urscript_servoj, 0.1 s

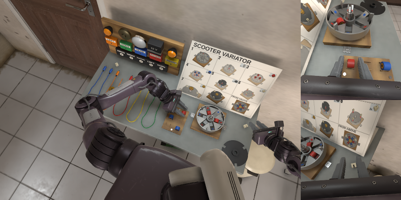R joints 79 71 -112 110 -11 -5 -104, 537 -206 117, 57 49 -66, 65 -76 0, 25. L joints 25 46 -42 89 -61 4 -159, 462 117 38, 8 -73 -68, -99 -11 0, 33. Torso joints 795. Base. Camera 28 48 1093, 35 22 -91, 50 -86 -1
servoj([1.3821, 1.2438, -1.9589, 1.9118, -0.1910, -0.0920, -1.8065]) # right
rq_move(197) # right
servoj([0.4369, 0.8066, -0.7247, 1.5591, -1.0604, 0.0761, -2.7721]) # left
rq_move(178) # left
set_torso([0.795])
set_base([0.000, 0.000, 0.0000])

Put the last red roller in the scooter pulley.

servoj([0.4343, 0.8039, -0.7288, 1.5539, -1.0543, 0.0746, -2.7775]) # left
set_base([0.000, 0.000, -0.0001])
